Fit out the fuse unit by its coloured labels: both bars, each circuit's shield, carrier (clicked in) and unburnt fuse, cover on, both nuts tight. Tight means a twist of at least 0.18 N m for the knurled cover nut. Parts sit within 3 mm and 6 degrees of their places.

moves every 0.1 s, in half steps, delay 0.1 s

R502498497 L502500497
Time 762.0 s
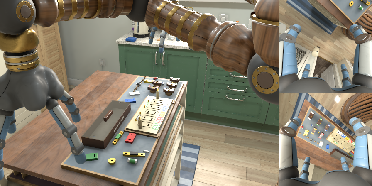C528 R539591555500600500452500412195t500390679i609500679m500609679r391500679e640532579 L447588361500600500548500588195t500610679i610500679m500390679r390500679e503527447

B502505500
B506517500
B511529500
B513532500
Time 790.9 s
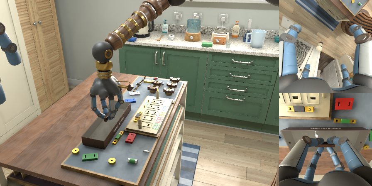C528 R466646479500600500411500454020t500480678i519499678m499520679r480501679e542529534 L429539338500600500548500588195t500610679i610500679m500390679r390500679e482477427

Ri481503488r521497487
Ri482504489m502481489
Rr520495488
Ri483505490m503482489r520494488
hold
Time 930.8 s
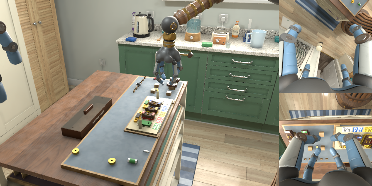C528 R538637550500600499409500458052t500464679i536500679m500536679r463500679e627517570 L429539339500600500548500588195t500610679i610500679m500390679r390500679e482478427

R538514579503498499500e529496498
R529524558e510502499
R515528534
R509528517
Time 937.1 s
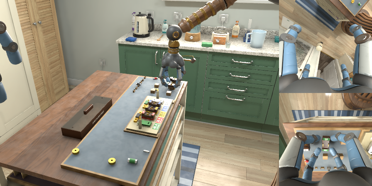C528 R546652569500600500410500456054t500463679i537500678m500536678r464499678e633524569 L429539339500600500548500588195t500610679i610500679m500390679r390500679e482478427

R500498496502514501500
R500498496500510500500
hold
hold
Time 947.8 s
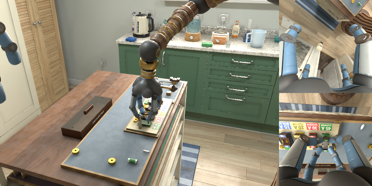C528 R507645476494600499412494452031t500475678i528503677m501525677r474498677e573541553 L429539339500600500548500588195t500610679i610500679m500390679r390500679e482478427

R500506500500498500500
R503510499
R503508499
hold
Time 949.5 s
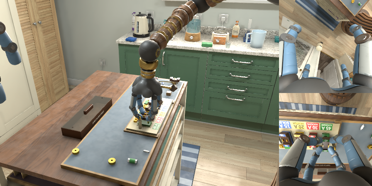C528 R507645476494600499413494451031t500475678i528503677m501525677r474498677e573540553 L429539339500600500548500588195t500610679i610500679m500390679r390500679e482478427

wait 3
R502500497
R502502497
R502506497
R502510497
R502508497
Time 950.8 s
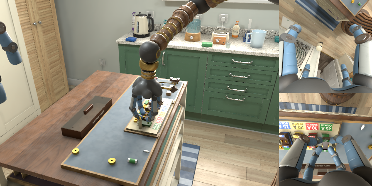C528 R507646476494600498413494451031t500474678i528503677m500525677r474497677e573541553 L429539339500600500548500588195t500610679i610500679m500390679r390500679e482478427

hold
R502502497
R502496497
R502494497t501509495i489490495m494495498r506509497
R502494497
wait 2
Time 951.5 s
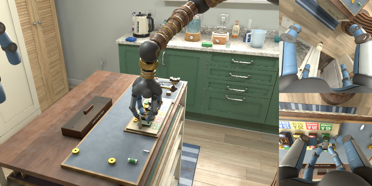C528 R506645476494600499413494451031t500475677i528503677m500525677r474498677e573541553 L429539339500600500548500588195t500610679i610500679m500390679r390500679e482478427

hold
hold
hold
R502500501500498500500
hold
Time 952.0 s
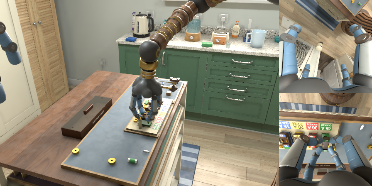C528 R506645476494600499413494451031t500475677i528504677m500525677r474498677e573540553 L429539339500600500548500588195t500610679i610500679m500390679r390500679e482478427

R502506501
R503510499
hold
R501506498
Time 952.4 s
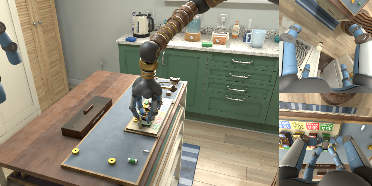C528 R507646476494600498413494451031t500475677i528503678m501525677r474498677e573541553 L429539339500600500548500588195t500610679i610500679m500390679r390500679e482478427

hold
R501506498
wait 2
R501500498
R501496498
R501494498
R501494498
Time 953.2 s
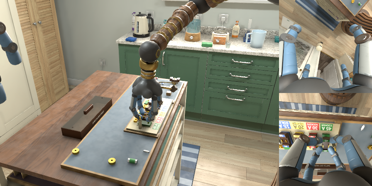C528 R507646476494600498413494451031t500475677i528503678m501525677r474498677e573541553 L429539339500600500548500588195t500610679i610500679m500390679r390500679e482478427

Rt501508496m493493496
hold
hold
R503498499
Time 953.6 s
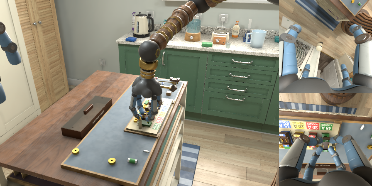C528 R506645476494600498413494450031t500475677i528503678m501526677r474499677e573540553 L429539338500600500548500588195t500610679i610500679m500390679r390500679e482478427

hold
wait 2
R505500498500502500500
R505506498
R504510498
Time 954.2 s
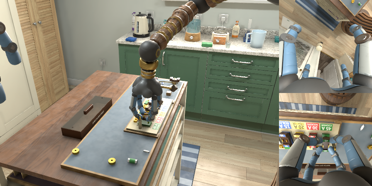C528 R507646476494600498413494451031t500475677i528503678m501526677r474499677e573541553 L429539339500600500548500588195t500610679i610500679m500390679r390500679e482478427

hold
hold
hold
hold
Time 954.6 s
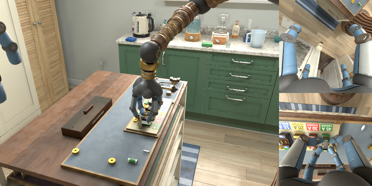C528 R507646476494600498413494451031t500475677i528503678m500525677r474498677e574541553 L429539339500600500548500588195t500610679i610500679m500390679r390500679e482478427

hold
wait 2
R502498497
R502492497
R502492497
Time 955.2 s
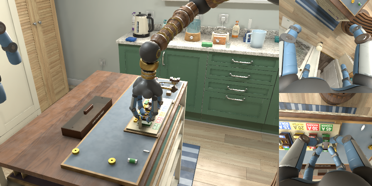C528 R507646476494600498413494451031t500475677i528503678m501526677r474499677e574541553 L429539339500600500548500588195t500610679i610500679m500390679r390500679e482478427

R503494499
R503496499
hold
hold
hold
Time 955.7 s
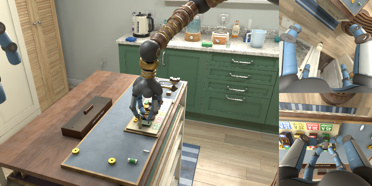C528 R507645476494600498413494451031t500475677i528503678m501526677r474499677e574541553 L429539339500600500548500588195t500610679i610500679m500390679r390500679e482478427

hold
R503500502493500505500
R504500505486500508500e539504517
R504506505489500507500
R501510503
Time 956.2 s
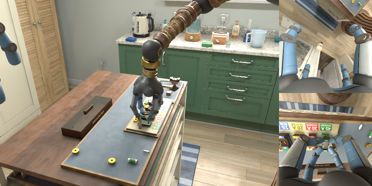C528 R507646477490599492413488452031t500475677i528503678m501526677r474499677e579541555 L429539339500600500548500588195t500610679i610500679m500390679r390500679e482478427

hold
R501500498
hold
hold
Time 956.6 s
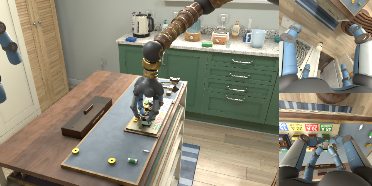C528 R507647477490599492413487452031t500475677i528503678m501526677r474499677e580542555 L429539339500600500548500588195t500610679i610500679m500390679r390500679e482478427

hold
Rt501506497i491493496m496495498r504504498
Rt500502499i497497499m498498499r501502499
Rt500499500i501500500m500501500r499500500
Rm500502500r498500500
Rt500498500i502499500m500503500r497500501
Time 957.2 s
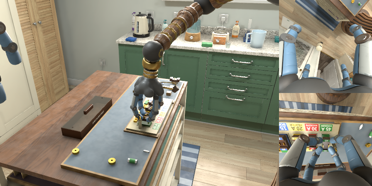C528 R507647477490599492413487452032t500474677i529504678m501526677r474498676e580542555 L429539339500600500548500588195t500610679i610500679m500390679r390500679e482478427

Rt500497500i502499500m499503500r496501500
Rt500493500i505498500m499507501r493501501
Rt500491501i506496501m498509502r491502502
R501500498t500494501m499510502r494502502
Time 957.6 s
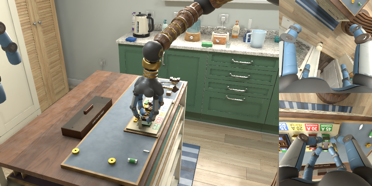C528 R507647477490599492413487452038t500471677i532504678m501528677r470498677e580542555 L429539339500600500548500588195t500610679i610500679m500390679r390500679e482478427

Ri502498500m499509502
Rt500499501i500499500m500506502
hold
hold
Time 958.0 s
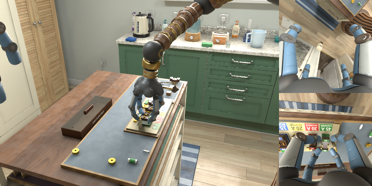C528 R507647477490599492413487452054t500465678i536501678m499539679r465500678e580542555 L429539339500600500548500588195t500610679i610500679m500390679r390500679e482478427

Rt500498501m501500500
Rm501499500
R501500498502502497500m501498500
R499500497505502496500
R498498496506504494500t500498501m501498500
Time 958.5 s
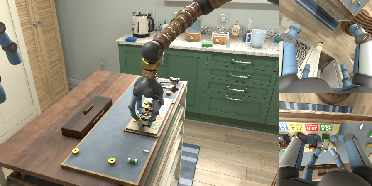C528 R507647477491599493413489453054t500465679i536500679m500538680r464500678e579542555 L429539339500600500548500588195t500610679i610500679m500390679r390500679e482478427

R498498496507504492500m501498499
R496498495507504492500
R495498497507504492500t500501499
R498498496504504493500m500499500
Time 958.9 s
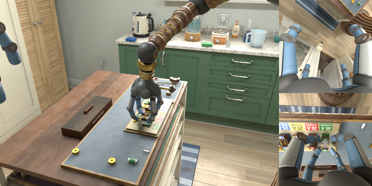C528 R506647476497600498411496455053t500463680i536500679m500536679r464500678e573542552 L429539339500600500548500588195t500610679i610500679m500390679r390500679e482478427

R498500496505504496500
R499500497504502498500
hold
hold
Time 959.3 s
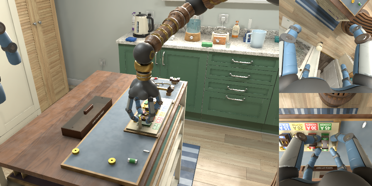C528 R505647476500600500410500457052t500464679i536500679m500536679r464500678e569542550 L429539339500600500548500588195t500610679i610500679m500390679r390500679e482478427

hold
R504498500t500504500i496500500m500496500r503500500
Rm500495500r504500500
Rt500504500i496500500
R502500501t500504500i496500500m500495500r504500500
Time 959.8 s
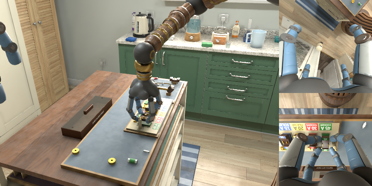C528 R505647476500600500410500457045t500468679i533500679m500532679r467500679e570542550 L429539339500600500548500588195t500610679i610500679m500390679r390500679e482478427

Rt500504500i496500500m500495500r504500500
Rt500504500i495500500m500498500r504500500
Rt500501499i498500499m499497498r502500499
Rt500504498i493499497m499492496r507500497
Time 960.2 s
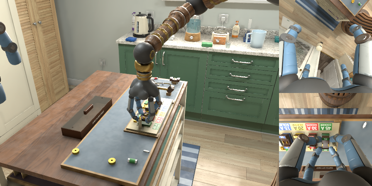C528 R505647476500600500410500457040t500470679i530501679m501530679r469500679e570542550 L429539339500600500548500588195t500610679i610500679m500390679r390500679e482478427

Rt500508496i488499494m499487494r511500495
Rt500509496i487499494m500487494r512501494
Rt500511494i485499492m499484492r515501492
R504504498t500519490i474498485m499473485r526502485
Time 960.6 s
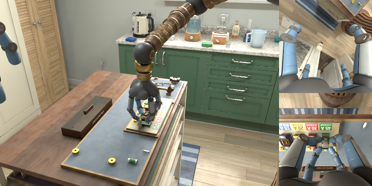C528 R505647476500600500410500457036t500472678i528501678m501527678r472499678e570542550 L429539339500600500548500588195t500610679i610500679m500390679r390500679e482478427

R504512498t500525486i465498478m498465478r534502479
R503516499t500522487i469496480r532505480
R503518499i471493481m495468479r529509482
R504522498i473492482m496469479r524509483
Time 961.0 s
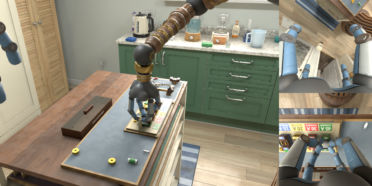C528 R505649476500600500410500457024t500478675i519509673m505522675r482491673e570543550 L429539339500600500548500588195t500610679i610500679m500390679r390500679e482478427

R504524498m495470480e495510493
R504526498i476490484r523509485e495510493
R504530498
R504528498
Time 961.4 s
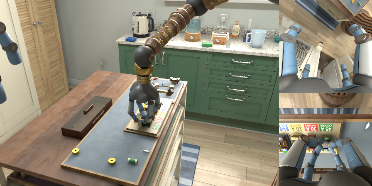C528 R505651477500600500410500456023t500479674i518511673m506522675r483491672e569543550 L429539338500600500548500588195t500610679i610500679m500390679r390500679e482478427

R505524496
R505518496
R505510496
R505504496
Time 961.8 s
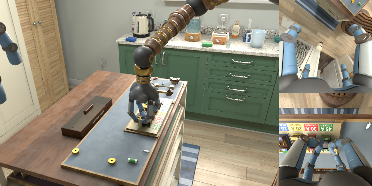C528 R505651477501600500410501456023t500479674i518511673m506522675r483491672e569543549 L429539339500600500548500588195t500610679i610500679m500390679r390500679e482478427

R505500496
hold
R505500496
hold
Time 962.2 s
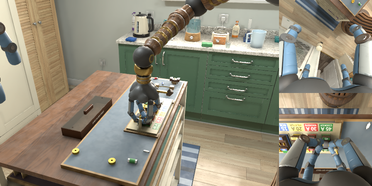C528 R505651477500600500410501456023t500479674i518511673m506522675r484491672e569543550 L429539339500600500548500588195t500610679i610500679m500390679r390500679e482478427

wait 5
Rt500514492i479494486m496473482r519504487
Rt500503498i492495495m496488492r505504496
Rt500491503i510495503m496506501r488504504
Rt500486505i517495506m496513503r482504506
Rt500484506i519494507m495514504r479505507
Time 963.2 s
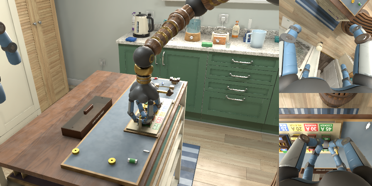C528 R505651476500600500410500456030t500476675i524508675m505525676r476493675e569543549 L429539339500600500548500588195t500610679i610500679m500390679r390500679e482478427

R504500498t500485505i516490505m495514504r484509505
Rt500495502i505493502m496508503r491506503
Rt500499500i500496500m499501500r493505502
Rt500501500i497500499r500501500
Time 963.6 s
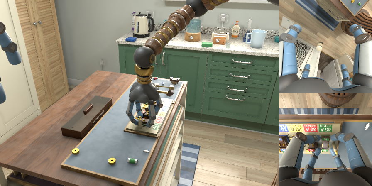C528 R506651476500600500410500457055t500464679i538499680m499538680r462501679e569543549 L429539338500600500548500588195t500610679i610500679m500390679r390500679e482478427

Rm501497499r503499499
hold
hold
R503484499t500498500i501500500m500501500r500499500
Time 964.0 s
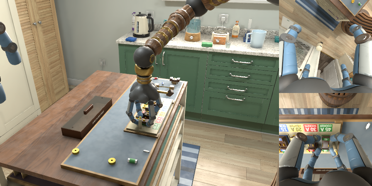C528 R506651476500600500410500457051t500465679i535500679m500535679r464501679e570544550 L429539339500600500548500588195t500610679i610500679m500390679r390500679e482478427

R503468499
R504442505t500499500e499466513
R509426517i501500500e510454524
R524442555e542454540
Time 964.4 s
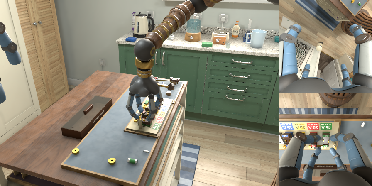C528 R506642477500600500410500457054t500463679i536500679m500536679r464500679e570540551 L429539339500600500548500588195t500610679i610500679m500390679r390500679e482478427

R541470594e575462550
R552490615e593464551
R553496617e594464544
R551500616e589464537
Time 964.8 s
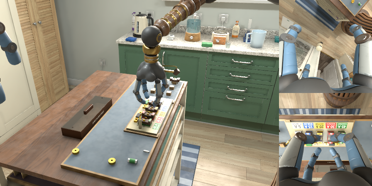C528 R514636497500600500410500456053t500463679i536500679m500536679r464500679e585530561 L429539339500600500548500588195t500610679i610500679m500390679r390500679e482477427

R551500614e589468530
R549498613e586470523
R548498614e581468519
R549498613e577468514
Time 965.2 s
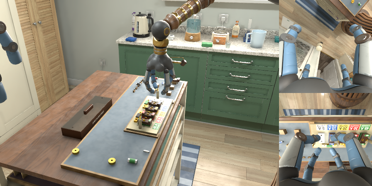C528 R525636522500600500410500456053t500463679i537500679m500536679r464500679e606523569 L429539339500600500548500588195t500610679i610500679m500390679r390500679e482477427

R549498613e570468510
R551498614e562474505
R551498614e561478502
R549498613e553482500
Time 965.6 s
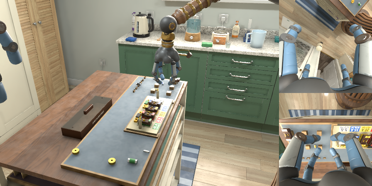C528 R538636551500600500410500456053t500463679i537500679m500536679r464500679e627514571 L429539339500600500548500588195t500610679i610500679m500390679r390500679e482477427

R549498613e547484499
R546498609e540488498
R547502605e534496496
R539514586e518510496
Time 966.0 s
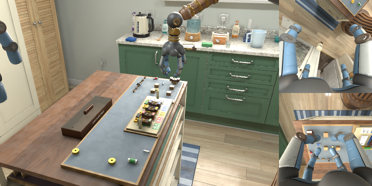C528 R547636573500600500410500456053t500463679i537500679m500536679r464500679e636512570 L429539339500600500548500588195t500610679i610500679m500390679r390500679e482478427

R528526564
R518530538
R511530518
R506524506
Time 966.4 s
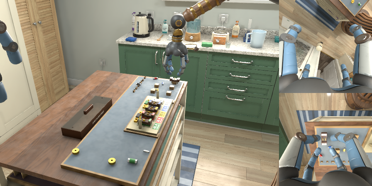C528 R552642586500600499410500456053t500463679i537500679m500536679r464500679e640515569 L429539339500600500548500588195t500610679i610500679m500390679r390500679e482478427

R502516501
R499510497
hold
R502500497
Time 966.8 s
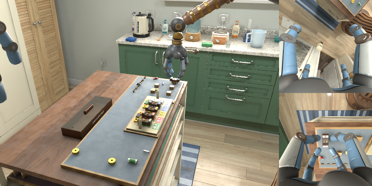C528 R553646586500600500410500457053t500463679i537500679m500536679r464500679e639518569 L429539339500600500548500588195t500610679i610500679m500390679r390500679e482478427

hold
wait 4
R499496497
hold
R500496496
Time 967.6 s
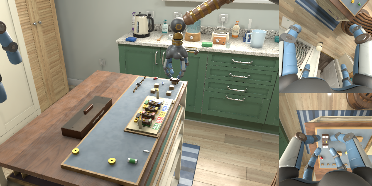C528 R553646586500600500410500457053t500463679i537500679m500536679r464500679e639518569 L429539339500600500548500588195t500610679i610500679m500390679r390500679e482478427

hold
hold
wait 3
R498502499
R497510501
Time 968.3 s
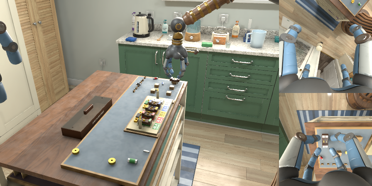C528 R552646586500600500410500457053t500463679i537500679m500536679r464500679e639518569 L429539339500600500548500588195t500610679i610500679m500390679r390500679e482478427

R498518499
R499522497e484512500
R500520496e484512500
R501514498
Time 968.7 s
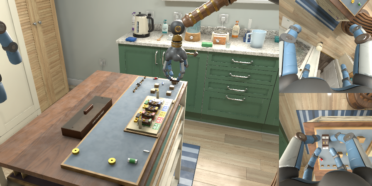C528 R552650587500600500410500457053t500463679i537500679m500536679r464500679e637521569 L429539339500600500548500588195t500610679i610500679m500390679r390500679e482478427

hold
hold
hold
hold
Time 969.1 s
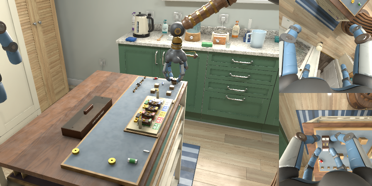C528 R552652587500600500410500457053t500463679i537500679m500536679r464500679e637522569 L429539339500600500548500588195t500610679i610500679m500390679r390500679e482478427

R500498496
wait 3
Rt500505500i495500500m500495500r505500500
hold
Rt500505500m500495500r505500500
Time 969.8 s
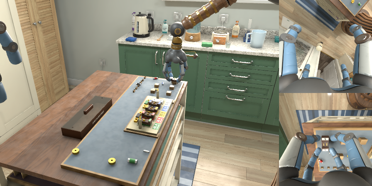C528 R552652586500600500410500457052t500464679i536500679m500536679r465500679e637522569 L429539339500600500548500588195t500610679i610500679m500390679r390500679e482478427

Rt500505500i495500500m500495500r505500500
Rt500505500i495500500m500495500r505500500
Rt500501500i498500500m500498500r502500500
Rt500503498i495500497m500495497r505500497
Rt500507496i490500495m500490495r510500495
Rt500510495i487500493m500486493r514501493
Rm500488494r512501494
